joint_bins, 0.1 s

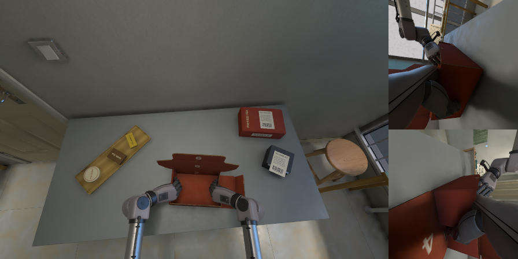R joints -20 -6 101 47 -57 -134, 354 -112 21, 68 8 -73, -13 99 -1, 0, tips 16 40 123, 21 53 126, 5 50 125, -11 47 120, -28 47 109. L joints -19 -5 104 49 -62 -128, 356 103 42, 64 -13 -76, 12 99 -8, 14, tips 15 -33 123, 22 -63 124, 5 -61 125, -12 -60 122, -31 -61 109. Torso joints 592. Base. Head 0 63. Camera 224 0 905, 45 0 -89, 0 -100 0

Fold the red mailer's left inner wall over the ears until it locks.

128 128 128 128 128 128 0 128 128 128 128 128 128 128 128 128 128 128 128 128 128 128 128 128 128 128 128 128 0 128 128 128 128 128 128 128 129 128 128 128 128 128 128 128 128 128 128 128 128 128
